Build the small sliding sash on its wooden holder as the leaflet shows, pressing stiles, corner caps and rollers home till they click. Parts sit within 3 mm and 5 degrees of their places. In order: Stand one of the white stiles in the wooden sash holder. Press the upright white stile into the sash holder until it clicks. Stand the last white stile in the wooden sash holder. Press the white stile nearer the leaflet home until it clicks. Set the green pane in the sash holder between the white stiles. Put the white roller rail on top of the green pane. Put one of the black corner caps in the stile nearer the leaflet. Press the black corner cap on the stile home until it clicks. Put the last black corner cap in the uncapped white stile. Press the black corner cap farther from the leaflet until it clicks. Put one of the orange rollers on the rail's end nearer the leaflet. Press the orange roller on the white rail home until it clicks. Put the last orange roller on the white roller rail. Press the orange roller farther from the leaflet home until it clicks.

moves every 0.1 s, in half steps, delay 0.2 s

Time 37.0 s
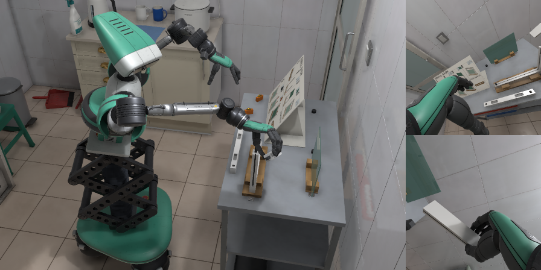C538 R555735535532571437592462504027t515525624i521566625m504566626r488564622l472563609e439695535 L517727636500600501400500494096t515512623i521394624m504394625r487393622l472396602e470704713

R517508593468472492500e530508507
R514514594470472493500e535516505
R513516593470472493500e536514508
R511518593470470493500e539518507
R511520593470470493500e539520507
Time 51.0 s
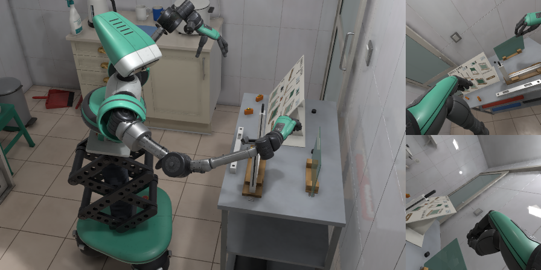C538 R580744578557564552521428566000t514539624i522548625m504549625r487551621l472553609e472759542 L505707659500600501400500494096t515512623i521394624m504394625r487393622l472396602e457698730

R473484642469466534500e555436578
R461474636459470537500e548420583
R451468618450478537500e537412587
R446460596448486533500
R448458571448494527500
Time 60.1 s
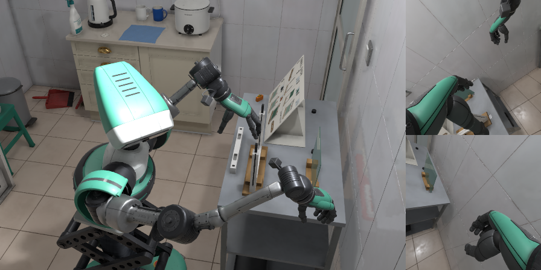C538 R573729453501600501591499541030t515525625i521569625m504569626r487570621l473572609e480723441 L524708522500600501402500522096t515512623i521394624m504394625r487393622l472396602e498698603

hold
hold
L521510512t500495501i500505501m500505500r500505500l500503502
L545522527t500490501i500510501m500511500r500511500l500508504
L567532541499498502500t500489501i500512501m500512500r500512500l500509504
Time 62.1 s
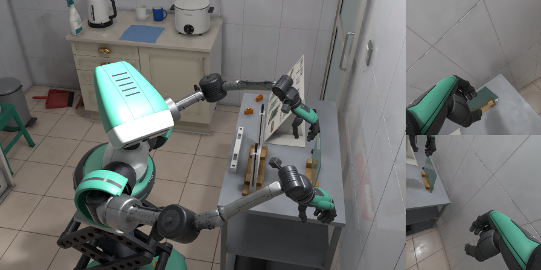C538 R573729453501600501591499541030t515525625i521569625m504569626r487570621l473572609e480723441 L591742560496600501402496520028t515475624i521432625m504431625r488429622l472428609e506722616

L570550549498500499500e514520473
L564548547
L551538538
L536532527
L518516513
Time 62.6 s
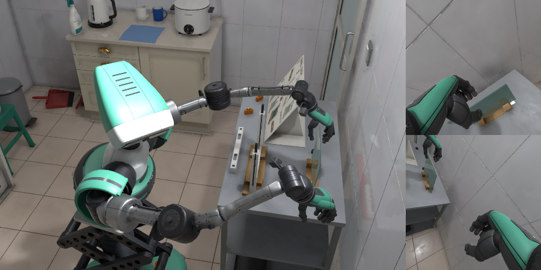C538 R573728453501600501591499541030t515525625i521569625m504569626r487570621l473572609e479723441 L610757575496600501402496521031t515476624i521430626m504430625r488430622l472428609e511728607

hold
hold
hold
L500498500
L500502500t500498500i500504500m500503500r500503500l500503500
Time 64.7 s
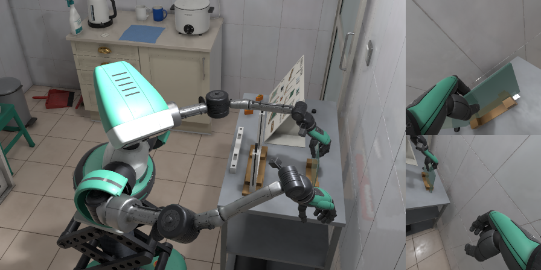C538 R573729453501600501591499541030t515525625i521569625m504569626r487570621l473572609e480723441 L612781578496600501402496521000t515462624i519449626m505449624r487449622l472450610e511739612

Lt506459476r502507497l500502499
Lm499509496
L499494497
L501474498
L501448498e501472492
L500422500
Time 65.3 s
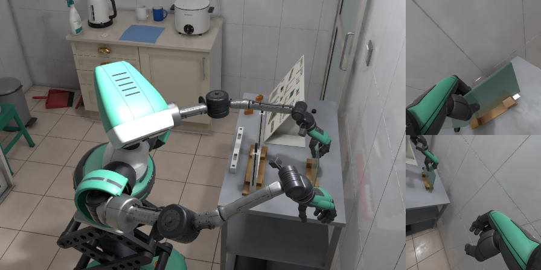C538 R573729453501600501591499541030t515525625i521569625m504569626r487570621l473572609e480723441 L612781578496600501402495521000t515462624i521450626m503449624r487450622l472451609e511739611

L495408502501500498500
L487392505500502496500
L474390510499504493500
L462390516498504490500
L452396518498504490500e471466549
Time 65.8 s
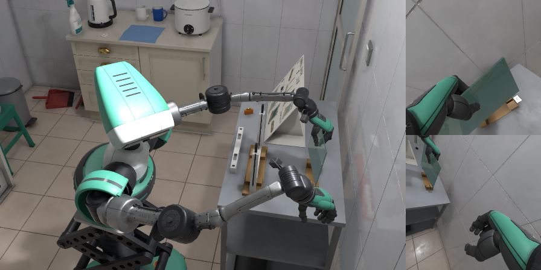C538 R573729453501600501591499541030t515525625i521569625m504569626r487570621l473572609e480723441 L611759578498600501403498522000t516462624i521449626m503450624r488452621l473452609e510729612

L442398518498506490500t504460476i497528485m502507496e467466553
L433404516498506490500
L428412518499506493500
L425414516499506493500
L416422517498506495500
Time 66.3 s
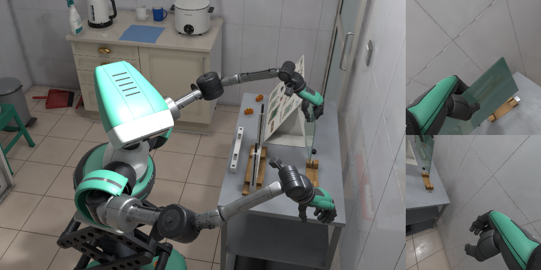C538 R573729453501600501591499541030t515525625i521569625m504569626r487570621l473572609e480723441 L599736582507600499404507526000t516461624i521448626m503450624r488452621l473452609e503723623

L409428518499506497500t503461477i497529484r501505497
L402438517500508500500e460488539
L400448518501508503500
L398464517500508504500
L400480518500508504500
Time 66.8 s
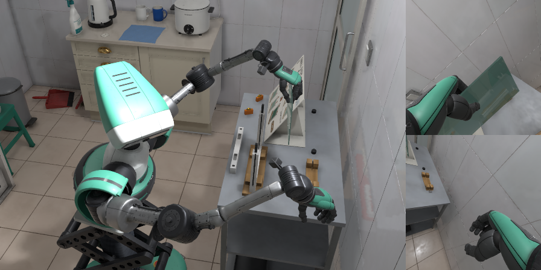C538 R573729453501600501591499541030t515525625i521569625m504569626r487570621l473572609e480723441 L574716587512599498406512532000t516461624i521448626m504450624r487452621l473452609e490721637

L416498517501508503500
L438508511500508500500t502461477
L467508505
L488502501
hold
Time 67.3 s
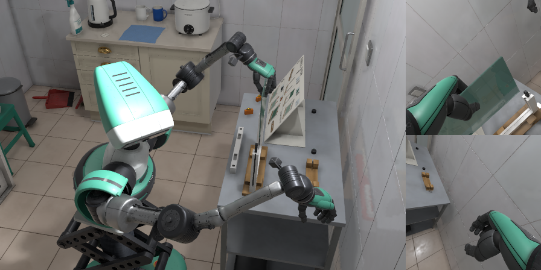C538 R573728453501600501591499541030t515525625i521569625m504569626r487570621l473572609e480723441 L553714590511599498408511538000t516461624i521448626m504450624r487452621l473452609e481725645

hold
L496516498502496501500
L493534497503494499500
L495542498
L498538499t501461477i497529484
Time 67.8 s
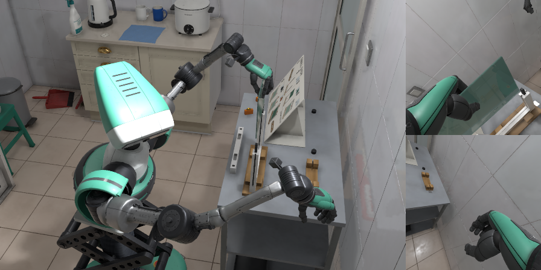C538 R573729453501600501591499541030t515525625i521569625m504569626r487570621l473572609e480723441 L552717590510599499408510537000t516461624i521448626m504450624r487452621l473452609e479727647

L500532500
L498522499
L496510498
hold
L497496501
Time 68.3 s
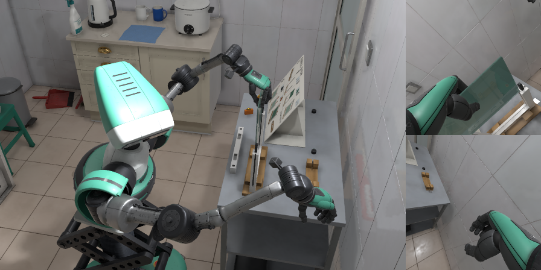C538 R573729453501600501591499541030t515525625i521569625m504569626r487570621l473572609e480723441 L551726590511599499407510536000t516461624i521448626m504450624r487452621l472452609e477730649

hold
hold
L497498501
L497502501
L497504501t500461477i497530484m501507497l501501500
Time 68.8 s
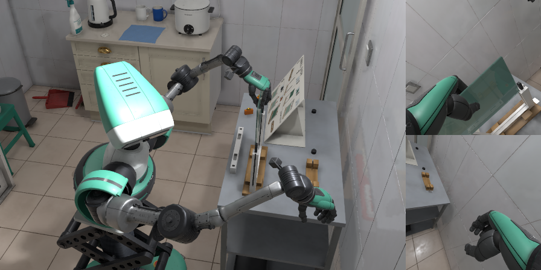C538 R573729453501600501591499541030t515525625i521569625m504569626r487570621l473572609e480723441 L551726590511599499407510536000t516461624i521448626m504450624r487452621l472452609e476731649

L500502500
L504500500
L507498499
L508498497
L508498497
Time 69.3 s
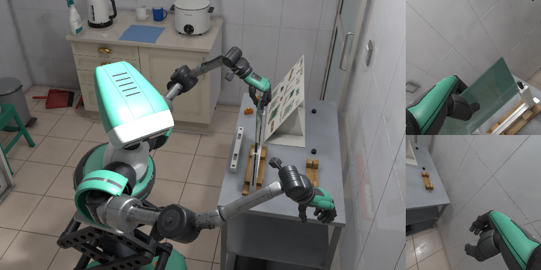C538 R573729453501600501591499541030t515525625i521569625m504569626r487570621l473572609e480723441 L552728590511599499407510536000t516461624i521448626m504450625r487452621l473453609e476731650

L502500496
L494502495
L488502497498498499500
L488500501498494499500
L497498501500500500500
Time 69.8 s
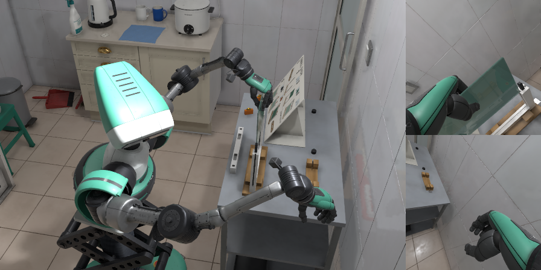C538 R573729453501600501591499541030t515525625i521569625m504569626r487570621l473572609e480723441 L552729589511599499407511536000t516461624i521449626m504450625r487452621l473452609e476731650

L504498500500506500500
L500498500500500500500
L493498501498494499500
L497496501498500499500t499461477m501506496
L504496500500508500500
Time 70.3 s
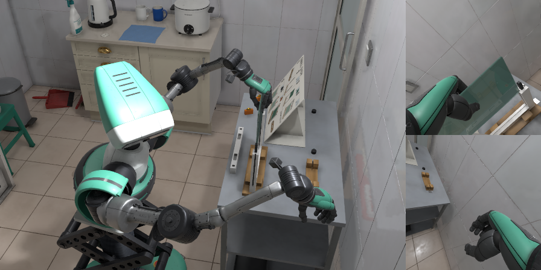C538 R573729453501600501591499541030t515525625i521569625m504569626r487570621l473572609e480723441 L552730590511599498407511535000t516461624i521449626m504450625r487452621l473453609e475732650

L500498500500502500500
L493498501500492500500m500505497
L495498502500496500500
L501498503498504499500
L504498502
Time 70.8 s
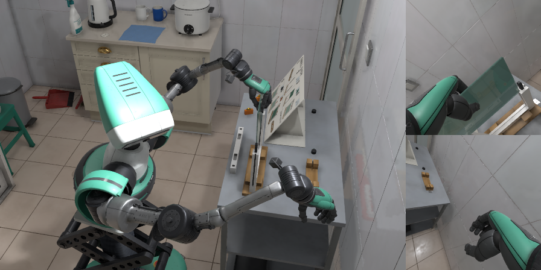C538 R573729453501600501591499541030t515525625i521569625m504569626r487570621l473572609e480723441 L552730590511599498407511534000t516461624i521448626m505449624r487452621l473453609e475732650

L502498501500502500500
hold
hold
hold
hold
L497530501498500499500
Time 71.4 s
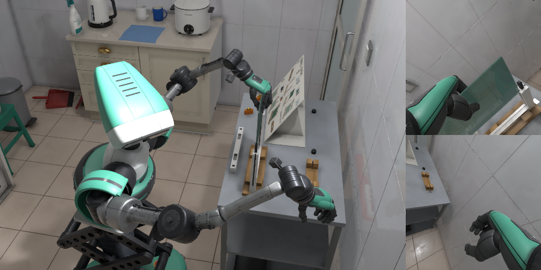C538 R573729453501600501591499541030t515525625i521569625m504569626r487570621l473572609e480723441 L552730590510599497407511536000t516461624i521448626m505449624r487452621l473453609e475732650

L498564504496500498500
L498580504
L499576502
L498578499
L500578500501500498500t498462478i497530483m499505498l501501499
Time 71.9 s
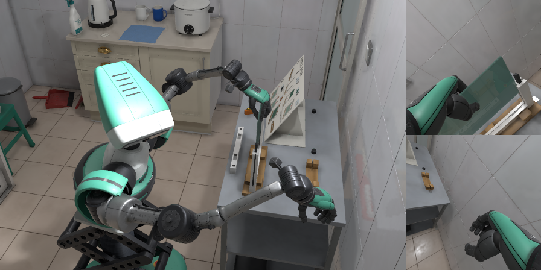C538 R573729453501600501591499541030t515525625i521569625m504569626r487570621l473572609e480723441 L552746591511599495407512536000t516461624i521448626m505449624r487452621l473453609e468737654

L499578502
L498574504
L498564504
L498548504
L498526504
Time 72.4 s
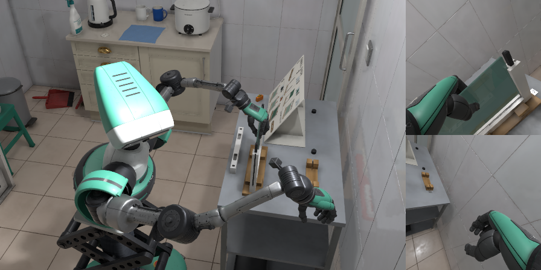C538 R573729453501600501591499541030t515525625i521569625m504569626r487570621l473572609e480723441 L552766590511599495408512536000t515461624i521448626m504449625r487452621l473453608e462740656

hold
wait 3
L499498502500500500500
L499502502
L499506502
L499508502
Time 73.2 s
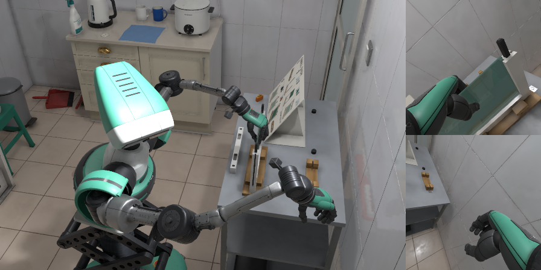C538 R573729453501600501591499541030t515525625i521569625m504569626r487570621l473572609e480723441 L552770590511599495408512536000t515461624i521448626m503449625r487452621l473453608e461741656

L499508502
L499506502
L498508504
L499498502t497462478i496531482m501506497
hold
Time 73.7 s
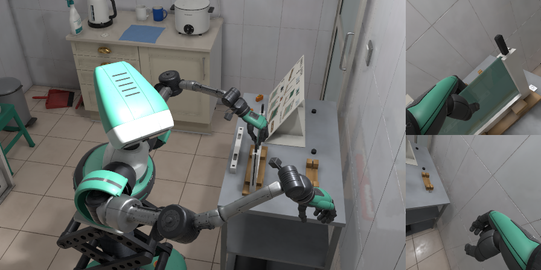C538 R573728453501600501591499541030t515525625i521569625m504569626r487570621l473572609e480723441 L552772590512599495408513536000t515461624i521448626m503449625r487452621l473453608e460741656

hold
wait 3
L499502502t497478490i498518492m500503499r501502499
Lt500498500i500502500m500501500r500501500l500501500
Lt500501500i501499500m500499500r500499500l500499500
L499498502t500501500i501499500m500498500r500498500l500498500
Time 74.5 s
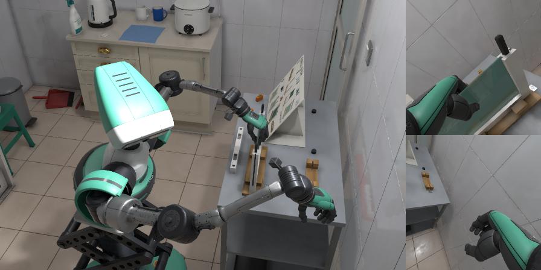C538 R573728453501600501591499541030t515525625i521569625m504569626r487570621l473572609e480723441 L552772590511599495408512536000t515462624i520448626m504449625r488452621l473453608e461741656

L498478499t499501500i500499500m500498500r500498500
L498450499t499502500i500498500m500497500r500497500l500497500
L498436499t499507500i500490499m500492500r500489500l499489501
L500438500t500512500i499483500m500486500r500483501l499485501
L500440500t500515500i499484499m500484500r500481500l499480501
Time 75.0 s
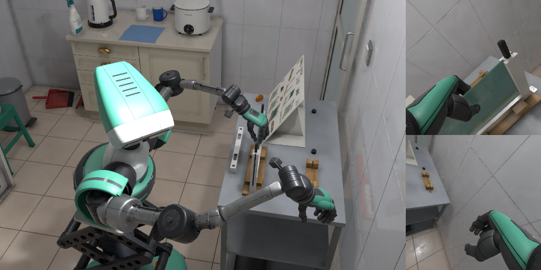C538 R573729453501600501591499541030t515525625i521569625m504569626r487570621l473572609e480723441 L552767590511599495407512536004t515464624i522445627m504446625r487449621l473450608e461740656

L497440503497500501500t500517500i500485499m500483500r500482500l498481500
L479440528496494505500i500490499m500487500r500488500l500484500
L458446554491488509500t500506500r500493500l501490499
L443470573486482511500r500497500
L437498581483482512500
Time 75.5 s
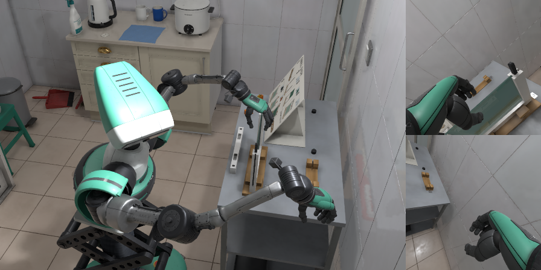C538 R573729453501600501591499541030t515525625i521569625m504569626r487570621l473572609e480723441 L551751592510599494407512534047t515485624i521422625m504423625r487423622l471422610e464739655

L441528581489484510500e406530514
L451552574497490507500
L468574562508500506500
L481588553520506505500
L493598539521506503500
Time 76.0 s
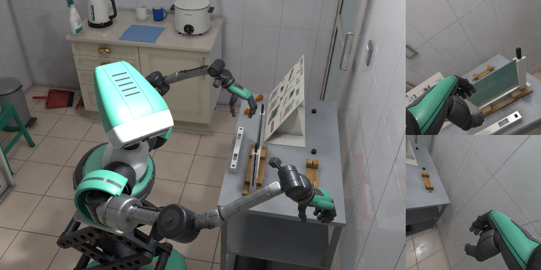C538 R573728453501600501591499541030t515525625i521569625m504569626r487570621l473572609e480723441 L534755614503599485402506520051t515487624i521420625m504421625r487420622l473418609e438745658

L502604529514506502500
L504604520510504502500e481502498
L503600512506500501500e486504498
L503584503e492498499
L502566501e498498499
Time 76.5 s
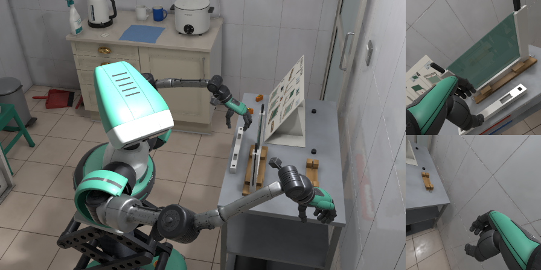C538 R573728453501600501591499541030t515525625i521569625m504569626r487570621l473572609e480723441 L533782622500600499403500525051t515487624i521420625m504420625r487420622l473418609e431745657

L500534500
hold
hold
hold
L500514500t500496500i500503500m500503500r500503500l500504500
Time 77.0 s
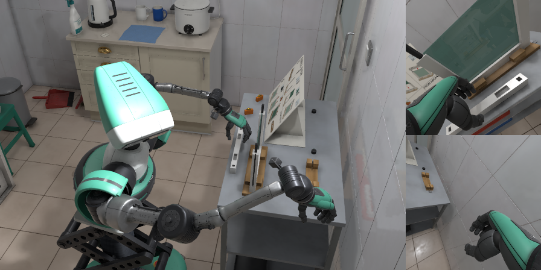C538 R573728453501600501591499541030t515525625i521569625m504569626r487570621l473572609e480723441 L533794623500600499403500525051t515487624i521420625m504420625r487420622l473418609e430745657

L499528502t500494500i500505500m500505500r500505500l500506500
L499540502t500494500m500505500r500505500l500506500
L499544502t500495500i500505500m500505500r500505500l500506500
L500542500t500496500i500504500m500505500r500505500l500506500
L498534499t500496500i500504500m500505500r500505500l500505500
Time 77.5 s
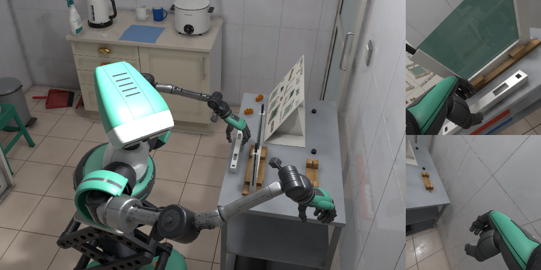C538 R573728453501600501591499541030t515525625i521569625m504569626r487570621l473572609e480723441 L533799623500600499403500525042t515482625i521424625m504425625r487424622l473423609e430744657

L498524499t500496500i500504500m500505500r500505500l500505500
L500514500t500495500i500504500m500505500r500506500l500505500
Lt500495500i500504500m501500500r500506500l500504500
Lt500495500i500504500m500498500r500506500l500504500
Lt500495500i500504500m500498500r500506500l500504500
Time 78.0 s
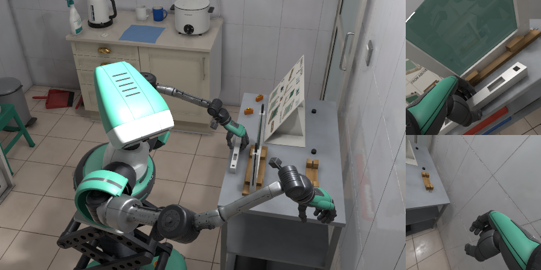C538 R573728453501600501591499541030t515525625i521569625m504569626r487570621l473572609e480723441 L533807623500600499403500525027t515474625i521432625m504433625r487434622l473433609e432744658

Lt500495500i500504500r500503500l499504500
Lt500499499i501500500r500501499l499502500
Lt500491497i500503499m500502499l500499500
Lt501484495i500507498m500504499
Lt501479494i499510497m500505499r501503499
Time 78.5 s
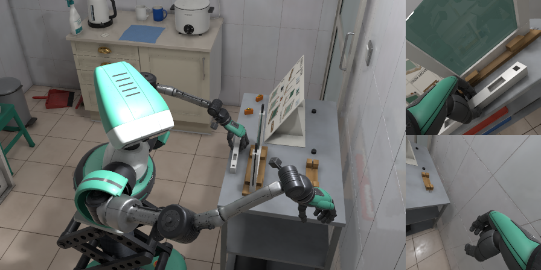C538 R573728453501600501591499541030t515525625i521569625m504569626r487570621l473572609e480723441 L533807623500600499403500525024t516472625i521435626m504431625r487437622l472438609e432744658

Lt501481494i499511497
Li499512496m500503499r501504499
L500496500
L498476499e496508498
L499450497e492508499
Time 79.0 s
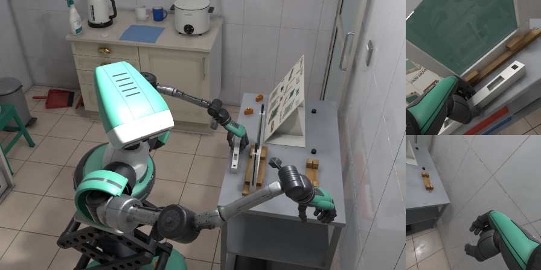C538 R573728453501600501591499541030t515525625i521569625m504569626r487570621l473572609e480723441 L533807623500600499403500525019t516468624i521434625m504434624r488437622l473436609e432744658

L499420493e496504498
L498400490e503502499
L499390487e508502501
L499388482e523500502
L499388478500502500500e531498503
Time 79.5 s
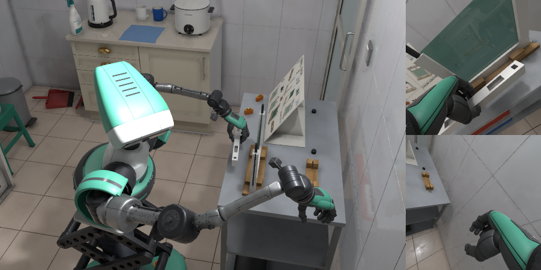C538 R573729453501600501591499541030t515525625i521569625m504569626r487570621l473572609e480723441 L533792622500600499403500525019t516468624i521434625m504435624r488437622l473436609e430745657

L501390474e542496504
L504392471501504498500e549494504
L506392468502506496500e558490502
L508394462500508496500e569486498
L515398456500510496500
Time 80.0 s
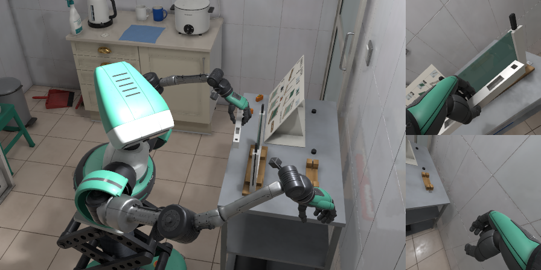C538 R573728453501600501591499541030t515525625i521569625m504569626r487570621l473572609e480723441 L534760615501600500404501527019t516468624i521434625m504435624r488437622l473436609e442744659

L527408446500510496500
L537422438
L550452433498500504500
L560482431497496507500
L558510445498496505500
